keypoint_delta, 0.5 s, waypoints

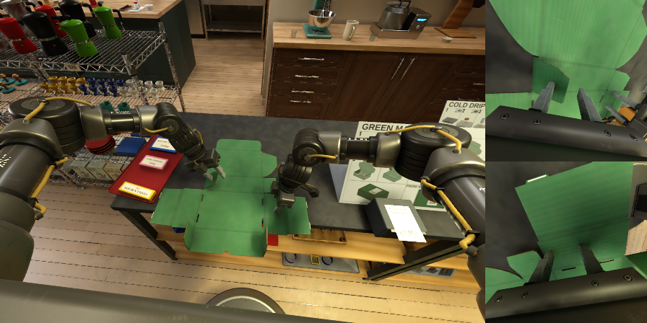R 126 640 342, -14 99 1, -9 0 -100, 50. L -100 600 434, 40 92 -3, 91 -40 -7, 45. Base. Camera 655, 0 76 64, 100 0 0

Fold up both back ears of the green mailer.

R500507500500500500500500500 L479484504446532502437501502 B500500500
